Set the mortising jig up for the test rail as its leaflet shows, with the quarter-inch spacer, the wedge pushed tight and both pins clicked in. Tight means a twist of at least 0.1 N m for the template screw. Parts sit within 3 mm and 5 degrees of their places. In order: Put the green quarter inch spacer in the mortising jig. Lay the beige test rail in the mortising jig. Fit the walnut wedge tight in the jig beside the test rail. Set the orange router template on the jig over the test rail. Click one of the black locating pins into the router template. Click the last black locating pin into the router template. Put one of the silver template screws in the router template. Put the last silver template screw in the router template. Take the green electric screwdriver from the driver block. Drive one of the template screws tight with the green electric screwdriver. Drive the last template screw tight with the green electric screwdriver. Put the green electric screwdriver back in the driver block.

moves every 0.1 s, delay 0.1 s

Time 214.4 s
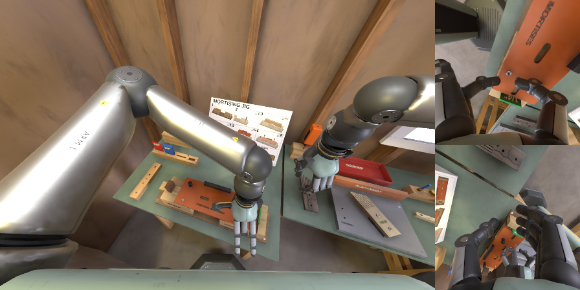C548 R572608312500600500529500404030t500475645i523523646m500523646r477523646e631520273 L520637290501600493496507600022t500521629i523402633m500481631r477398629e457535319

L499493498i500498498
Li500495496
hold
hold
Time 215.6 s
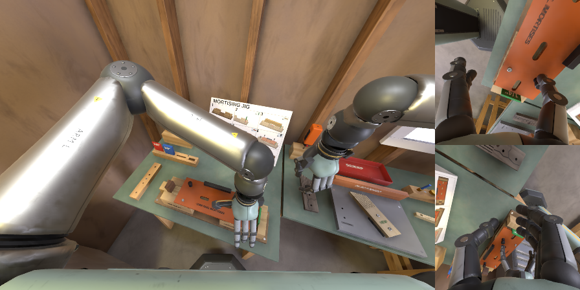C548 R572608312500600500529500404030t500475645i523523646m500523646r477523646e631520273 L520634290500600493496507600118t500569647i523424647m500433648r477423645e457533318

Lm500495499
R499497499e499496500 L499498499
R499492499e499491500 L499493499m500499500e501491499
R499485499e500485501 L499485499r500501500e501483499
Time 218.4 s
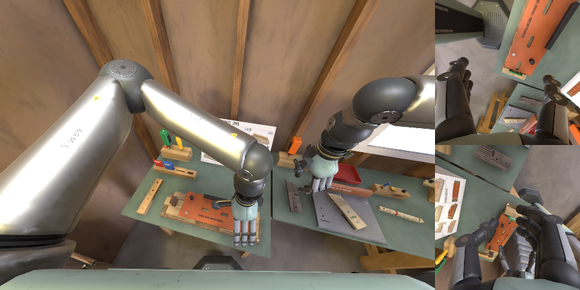C548 R571609312500600500529500404030t500475645i523523646m500523646r477523646e628519270 L519634290500600492496508600126t500576645i523426647m500426647r477426646e455533318

B496543432
B496542433
B497536442
B498530452
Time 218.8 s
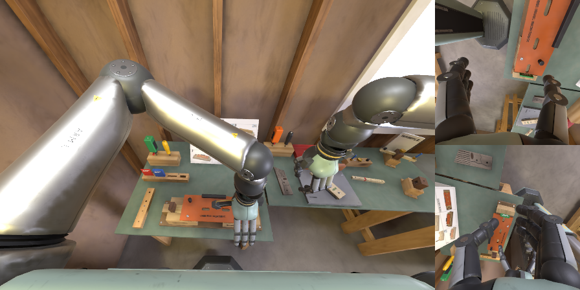C548 R572608313500600500529500404030t500475645i523523646m500523646r477523646e632520274 L521634290501600493496507600126t500576645i523426647m500426647r477426646e458533319

B498522465
B498512480
hold
hold
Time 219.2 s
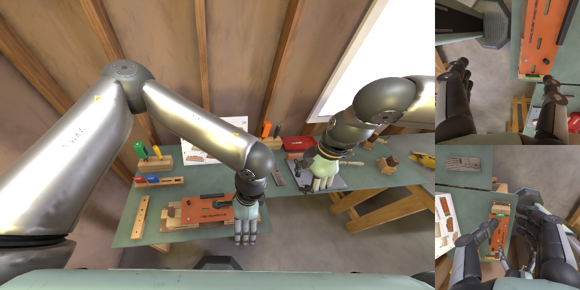C548 R573608313500600500529500404030t500475645i523523646m500523646r477523646e632520273 L521634290501600493496507600126t500576645i523426647m500426647r477426646e458533318

hold
hold
hold
hold
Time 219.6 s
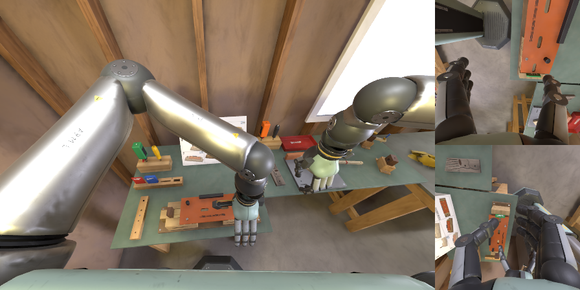C548 R572609312500600500529500404030t500475645i523523646m500523646r477523646e631520273 L520634290500600493496507600126t500576645i523426647m500426647r477426646e457533318

L488499506t500496500i500504500m500504500r500504500
L478499514t500492500i500507500m500507500r500507500
L469499522501499501500t500489500i500510500m500510500r500510500
L462499526501499502500t500489500i500510500m500510500r500511500
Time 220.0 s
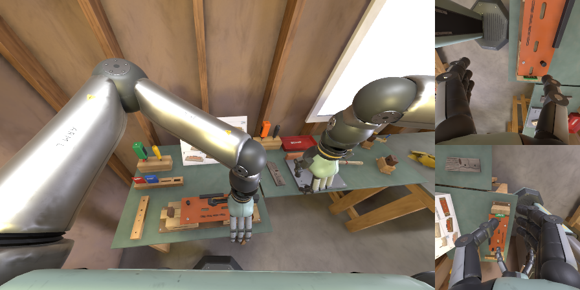C548 R572608312500600500529500404030t500475645i523523646m500523646r477523646e631520273 L516634293500600493496507600125t500572645i523430647m500430647r477430647e452532319

L458498528t500491500i500511500m500511500r500511500
L457498529501499502500t500492500i500511500m500511500r500511500
R499499498 L457499528t500494500i500511500m500511500r500511500
L458498528501500502500t500494500i500511500m500511500r500512500e464492493
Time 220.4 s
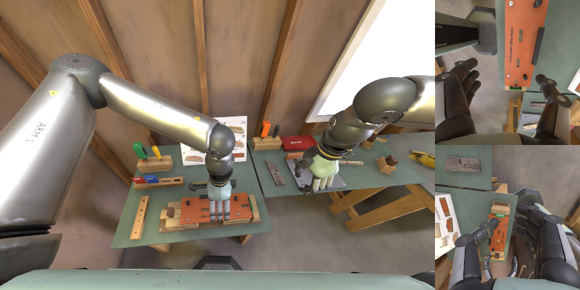C548 R572608312500600500529500404030t500475645i523523646m500523646r477523646e632520273 L499634305498600494495506600100t500561645i523443647m500443647r477443647e435530318

L458498529501500502500t500494500i500511500m500511500r500512500e465493492
L459498528501499502500t500493500i500511500m500511500r500512500e467495491
L458499528t500491500i500511500m500511500r500505500e469497490
L457499529501499502500t500490500i500504500m500505500r500505500
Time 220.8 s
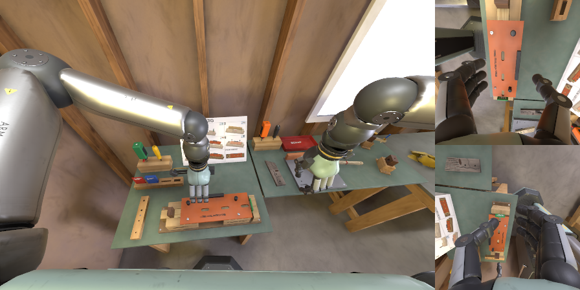C548 R573608312500600500529500404030t500475645i523523646m500523646r477523646e632520273 L481633318496600494494505600081t500555645i523455647m500455647r477457647e419528315

L457498529t500490500i500504500m500504500r500504500
L457499529501499502500t500490500m500502500
L458499529t500500499r500501500
L459498528502499502500t500490499i500508499m500508499r500507499
